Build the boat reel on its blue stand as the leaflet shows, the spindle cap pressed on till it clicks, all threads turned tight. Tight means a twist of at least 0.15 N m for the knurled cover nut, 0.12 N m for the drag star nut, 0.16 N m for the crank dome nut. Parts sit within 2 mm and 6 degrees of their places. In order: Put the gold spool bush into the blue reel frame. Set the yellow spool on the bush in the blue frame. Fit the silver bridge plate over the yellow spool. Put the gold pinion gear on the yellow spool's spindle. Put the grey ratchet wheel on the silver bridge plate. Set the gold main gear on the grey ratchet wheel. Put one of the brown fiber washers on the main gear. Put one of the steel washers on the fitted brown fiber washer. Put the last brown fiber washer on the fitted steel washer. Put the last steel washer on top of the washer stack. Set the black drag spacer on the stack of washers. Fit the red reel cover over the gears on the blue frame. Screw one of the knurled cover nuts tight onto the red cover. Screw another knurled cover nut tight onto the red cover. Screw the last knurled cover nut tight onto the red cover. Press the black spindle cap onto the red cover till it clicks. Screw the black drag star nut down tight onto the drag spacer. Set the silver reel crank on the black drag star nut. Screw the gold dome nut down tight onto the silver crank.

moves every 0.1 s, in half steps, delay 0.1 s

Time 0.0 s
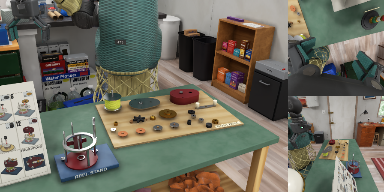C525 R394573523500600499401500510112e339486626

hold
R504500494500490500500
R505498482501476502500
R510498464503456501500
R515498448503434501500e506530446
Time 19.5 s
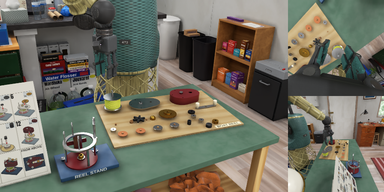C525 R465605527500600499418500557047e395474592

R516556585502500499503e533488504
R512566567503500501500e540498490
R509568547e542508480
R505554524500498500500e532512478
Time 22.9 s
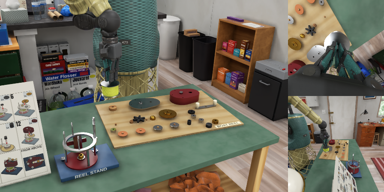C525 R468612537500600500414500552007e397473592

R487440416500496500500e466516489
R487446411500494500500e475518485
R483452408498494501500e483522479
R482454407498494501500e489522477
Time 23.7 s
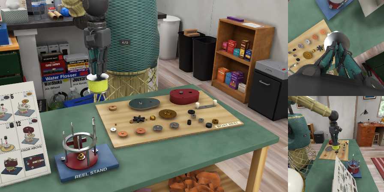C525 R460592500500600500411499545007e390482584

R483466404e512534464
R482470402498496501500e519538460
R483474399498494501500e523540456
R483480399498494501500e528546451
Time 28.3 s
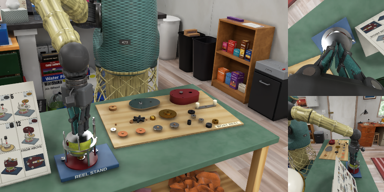C525 R451624452500600499407500536007e401522553

R501508502
R500508500
R500508500
R500506500
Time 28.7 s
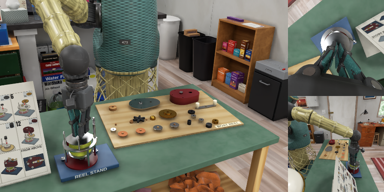C525 R451627452500600499407500536007e401523552

R501502502
R501502502
R501502502
R500504500
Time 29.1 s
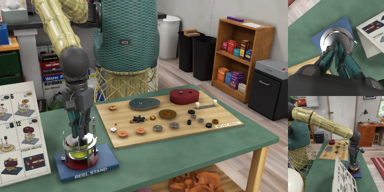C525 R451628452500600499407500536007e401523552

R502504499
R502504499
R501504502
R501504502
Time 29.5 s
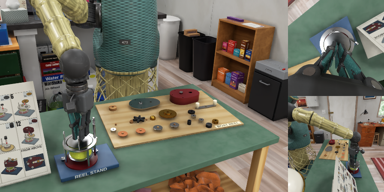C525 R451629452500600499407500536007e401524552

R500502500
R500500500
hold
hold
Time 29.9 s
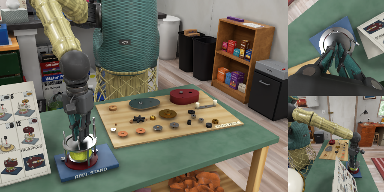C525 R451630452500600499407500536007e401524551

R500500500500500500510
hold
hold
hold
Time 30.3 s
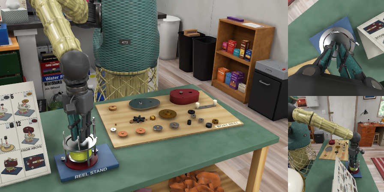C525 R451630452500600499407500536017e401524551

R501492502
R501480502
R501458502e494484507
R502434499e493476512
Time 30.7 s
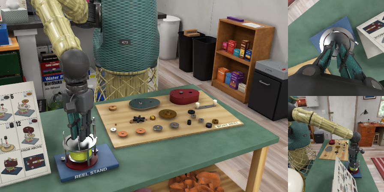C525 R451628452500600499407500536017e401523552

R501412502500498500500e495464518
R503400507500494500500e495456522
R514406529500490500500e491448528
R527426556501486502500e487440537
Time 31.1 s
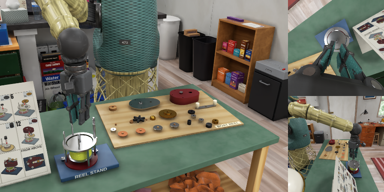C525 R451611453500600499406500534017e400516556

R536454580503484501503
R542478593502484499500
R546498598502484499500
R547510599500484500500e489460532
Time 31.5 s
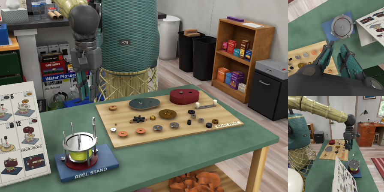C525 R458600468500600499403500523020e397503564

R547516599500484500500e490468527
R544522598502484499500e495472522
R544526597503484501503e502474519
R543528595503484501500e506478517
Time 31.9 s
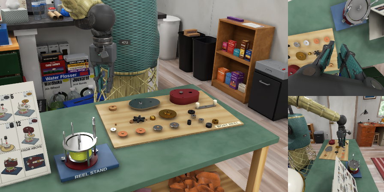C525 R468603489500600498401500512020e395494571

R545528596502484499503e510480515
R544528597502484499500e511482515
R544530597502484499500e517482512
R545532594502484499500e522484509
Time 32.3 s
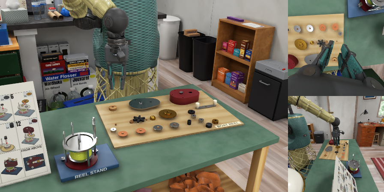C525 R479610512500600499400500498024e399488575

R544534592502484499500e528486507
R542536593502484499503e533488504
R541542591500484500500e538492500
R542546589500484500500
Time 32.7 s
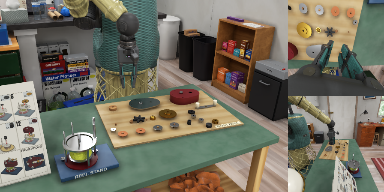C525 R488617529500600499401500488027e404486577

R539554583502484499500
R535562579502486499500e558508488
R529570566502486499500e560516482
R521574550502486499503e561522480
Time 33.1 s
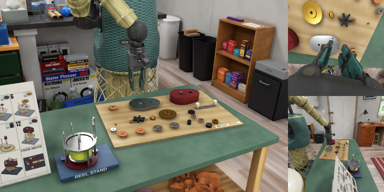C525 R496628547500600499403500476027e416485575

R515564531500488500500e550524479
R507546514500492500500e532520483
R502526504
hold
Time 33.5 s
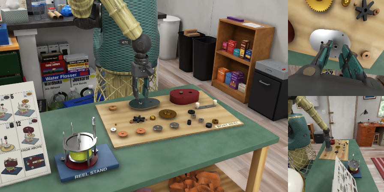C525 R500643555500600499405500468030e428490571

hold
hold
R500508500
R500516500500498500500
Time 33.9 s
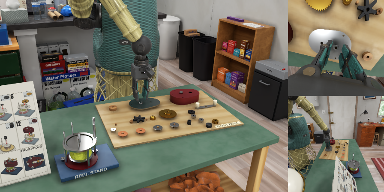C525 R500643555500600499405500468030e428490571

R501522502
R500526500
R500522500
R502512499
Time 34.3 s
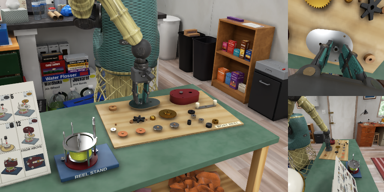C525 R500648555500600500406500467030e431492569

hold
hold
R499500503500500500476
hold
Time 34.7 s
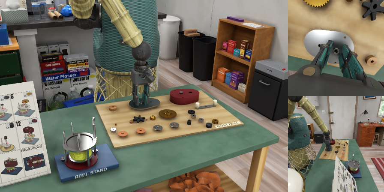C525 R500649555500600499406500467030e432493569

R500500500
hold
hold
hold
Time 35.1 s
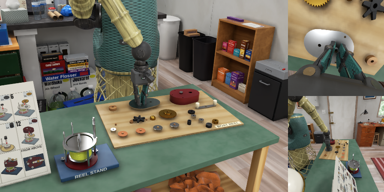C525 R500649555500600499406500467014e432493569

R500488500e482498500
R499472498e470492503
R494448487
R490428474
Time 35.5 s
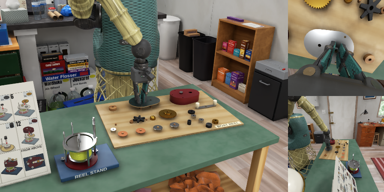C525 R499644554500600499406500467014e427491570

R480422454502498499500
R471424439e413496508
R464432424500498500500e416504504
R464440420e430508502
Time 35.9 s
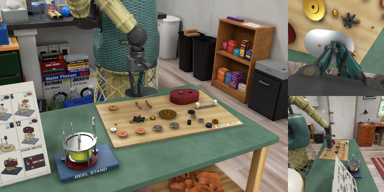C525 R493628541500600500406500466014e409489573

R464448415500498500500e440512500
R463452412e448514498
R460458411500498500500e455518495
R457462410498498501500e462518494
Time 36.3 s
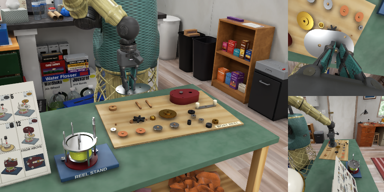C525 R486618525501600500406501465014e400491572

R459464409498498501500e467520491
R459464409498498501500e473522490
R459466409498498501500e479522488
R458466407498498501500e484524485
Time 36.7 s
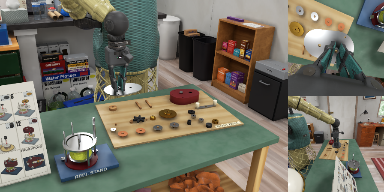C525 R475609503500600500407500463014e391497570

R458466407500498500500
R458468407500498500500
R458470407498498501500
R459472404498498501500e503532479
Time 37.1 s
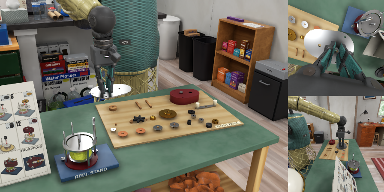C525 R465603483500600501408501462014e389503566

R459478404498498501500e505538473
R456486403498498501500e510540471
R456496403e516546468
R461508408498498501500
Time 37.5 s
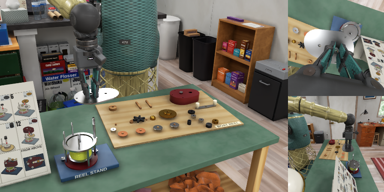C525 R456599462500600501408500460014e391512560

R468532422
R475550443
R488548470496498500500
R498534490
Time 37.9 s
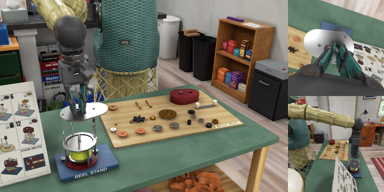C525 R450608450500600500409500459014e395522554

R502516499
hold
hold
hold
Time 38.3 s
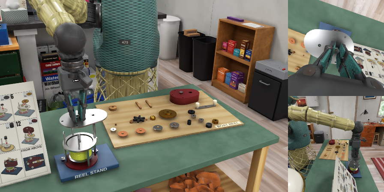C525 R450610449500600499409500459014e395523553

hold
R501500502
R501502502503500501500
R501504502
R501504502
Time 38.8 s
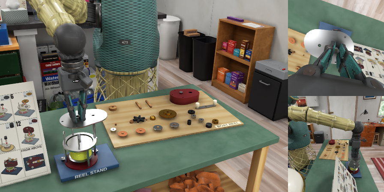C525 R450611450500600500409500459014e396523553

R500504500
R500502500
R500504500
R501504502
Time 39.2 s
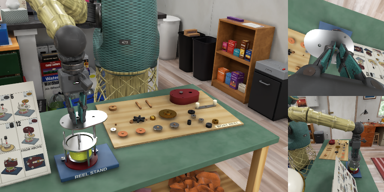C525 R450612450500600500409500459014e396524553

R501502502
R500502500
R500504500
R501508502e495508498
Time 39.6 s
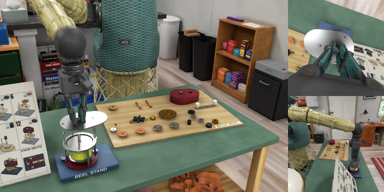C525 R450613450500600500409500459014e396524553

R501510502
R500510500
R502508499
R503508501
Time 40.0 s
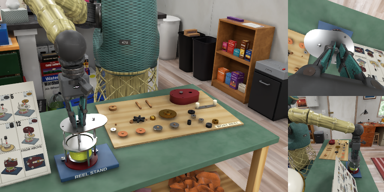C525 R450615450500600500409500459014e395526552

R501510502
R500510500
R500510500
R500510500
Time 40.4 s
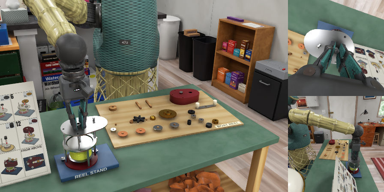C525 R450617450500600500409500459014e395527552

R501510502
R501508502
R501508502
R500508500
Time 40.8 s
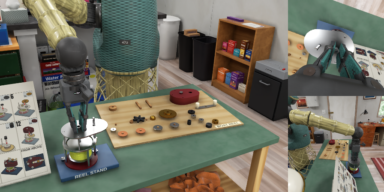C525 R450620450500600500409500459014e395527551

R500510500
R500510500
R500508500
R502508499
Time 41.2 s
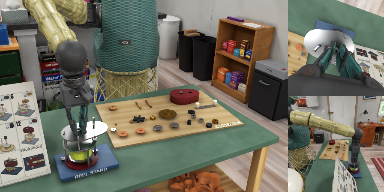C525 R450622450500600500409500459014e395529551

R503508501
R501510502
R500508500
R500508500
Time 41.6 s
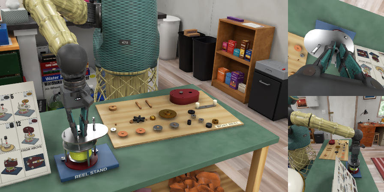C525 R450625450500600500409500459014e396530550

R500510500
R501510502
R501510502e493508499
R500510500
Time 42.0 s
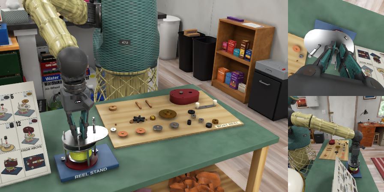C525 R450627450499600500409500459014e396531550

R500510500
R500508500
R501508502
R501508502
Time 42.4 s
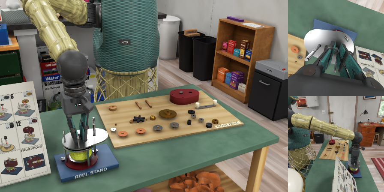C525 R450629450499600500409500459014e395532549

hold
R500500500500500500510
R500500500500500500508
hold
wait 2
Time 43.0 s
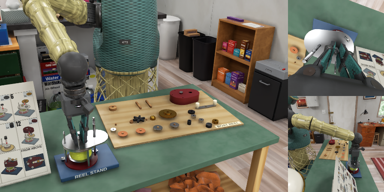C525 R450630450500600500409500459014e395533549

hold
hold
hold
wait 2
R500486500
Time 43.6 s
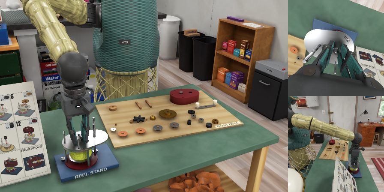C525 R450630450500600500409500459022e395533549

R500468500
R503438501
R504416503e496464515
R507400506500506500500e500456518
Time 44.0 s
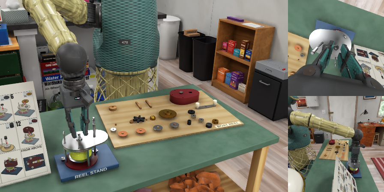C525 R450619450500600500409500459023e395527551

R518398509500512500500e508452521
R547414524500516500500e522450518
R574440540500520500503e532452516
R591468548501522502500e542458513
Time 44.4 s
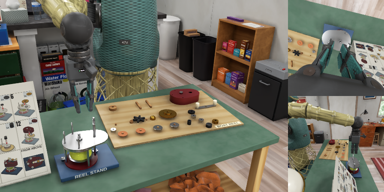C525 R457602453500600500405500468023e397519555

R597490551501522502500e546468509
R598506553500522500500
R599510555502522499500
R599514555502522499500
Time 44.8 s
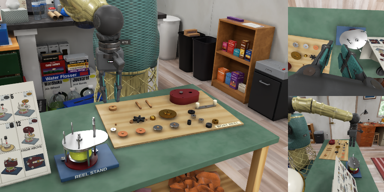C525 R477600464499600499401499484026e407511557

R598520553500522500500e555488505
R596524552499522498500
R596526552499522498500
R596524552500522500500
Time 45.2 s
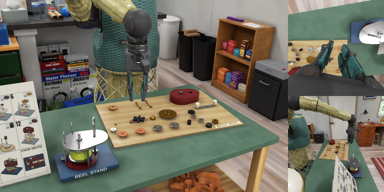C525 R498605475500600499400500500026e419507558

R598526553502522499503e567498506
R597524551502522499500e564502505
R595526550499522498500e570500509
R596524552499522498500e574498511
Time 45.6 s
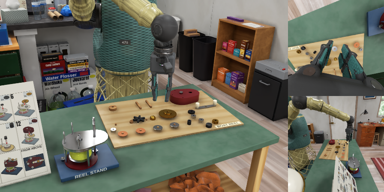C525 R520610486500600500401500517029e434506560

R596524554500522500500e575502513
R596526552500522500500e578506514
R596530552500522500500e578512516
R595530550499522498500
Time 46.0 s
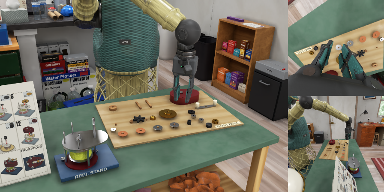C525 R541616498500600500406500533029e451507563

R595532550499522498503
R592540549500522500500e569532510
R589548548500522500500e548554488
R585556544499522498500e532572474
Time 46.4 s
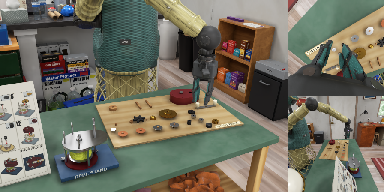C525 R563625509500600500414500550032e470515565

R577564541499522498500e526582470
R564572536499520498500e521588470
R545574525499518498500e517580474
R524560513501512497500e512556483
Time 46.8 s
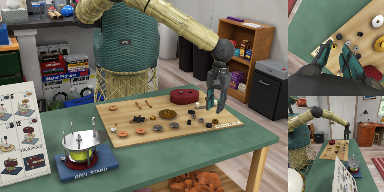C525 R577640517500600500422500563032e476533559

R509540505499508498500e500538487
R501518502
hold
hold
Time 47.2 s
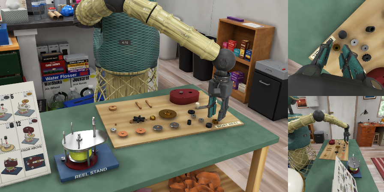C525 R578646517501600499425501566032e476538557

hold
R500506500
R499516503
R499524503
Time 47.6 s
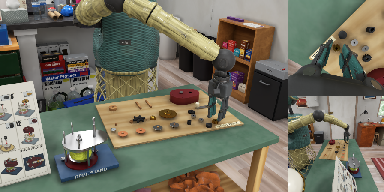C525 R578647517501600499425501566032e476538557

R498528501
R500522500e496522491
R500514500e492524488
hold
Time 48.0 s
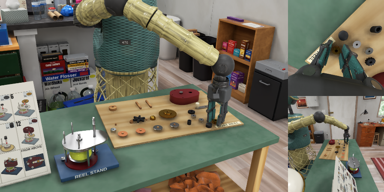C525 R578652518501600499424501565032e476541556

hold
R501500502
R501502502500500500477
R498500501
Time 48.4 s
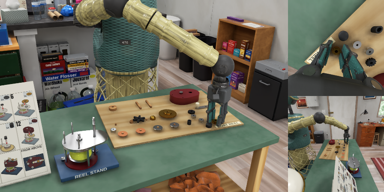C525 R578652518501600499424501566032e476542556

hold
hold
hold
hold
